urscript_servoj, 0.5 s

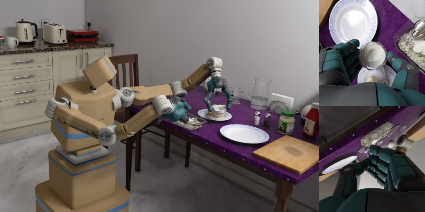R joints 97 -2 61 -105 94 82, 606 273 129, -26 87 -43, -84 1 54, 0, tips 0 -11 178, 43 4 182, 14 4 182, -14 4 182, -43 4 182. L joints 69 86 71 -96 110 -134, 630 566 123, 42 -16 -89, -68 -70 -20, 77, tips 0 57 180, 43 -46 184, 14 -46 184, -14 -46 184, -43 -46 184. Torso joints 114. Camera 1826 -1061 765, -69 65 -32, 67 74 6
servoj([1.6994, -0.0281, 1.0718, -1.8295, 1.6478, 1.4371]) # right
rq_move(255) # right
set_thumb([0.000, -0.011, 0.178]) # right
set_index([0.043, 0.004, 0.182]) # right
set_middle([0.014, 0.004, 0.182]) # right
set_ring([-0.014, 0.004, 0.182]) # right
set_little([-0.043, 0.004, 0.182]) # right
servoj([1.2121, 1.5055, 1.2376, -1.6697, 1.9142, -2.3405]) # left
rq_move(129) # left
set_thumb([0.000, 0.057, 0.180]) # left
set_index([0.043, -0.046, 0.184]) # left
set_middle([0.014, -0.046, 0.184]) # left
set_ring([-0.014, -0.046, 0.184]) # left
set_little([-0.043, -0.046, 0.184]) # left
set_torso([0.114])

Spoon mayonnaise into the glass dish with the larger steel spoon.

servoj([1.6982, -0.0288, 1.0728, -1.8291, 1.6465, 0.3788]) # right
set_thumb([0.000, 0.006, 0.171]) # right
set_index([0.043, -0.003, 0.179]) # right
set_middle([0.014, -0.003, 0.179]) # right
set_ring([-0.014, -0.012, 0.173]) # right
set_little([-0.043, -0.003, 0.178]) # right
servoj([1.2131, 1.5059, 1.2372, -1.6698, 1.9150, -2.3405]) # left
rq_move(153) # left
set_thumb([0.000, 0.027, 0.176]) # left
set_index([0.043, -0.033, 0.182]) # left
set_middle([0.014, -0.032, 0.182]) # left
set_ring([-0.014, -0.032, 0.182]) # left
set_little([-0.043, -0.033, 0.182]) # left
